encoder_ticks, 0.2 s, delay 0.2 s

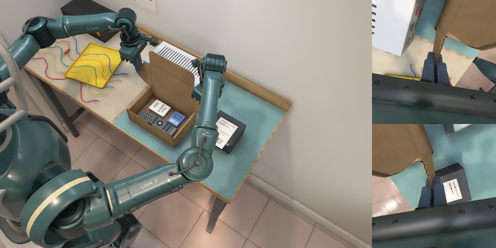R joints 84 26 -69 63 -99 102 -52, 586 -184 171, -1 8 -100, 100 -4 -1, 3. L joints 89 26 -80 76 -91 95 -22, 546 117 171, 1 -8 -100, -95 -31 1, 3. Torso joints 380. Base. Camera 95 -535 1002, 39 35 -85, 68 -74 1
3008,2346,1259,2766,921,3206,1452,3,3062,2345,1138,2917,1016,3129,1799,3,380,0,0,2048

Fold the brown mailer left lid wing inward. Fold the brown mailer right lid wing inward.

2991,2382,1272,2859,917,3204,1702,4,3060,2360,1138,2983,1003,3123,2043,4,380,0,0,2048
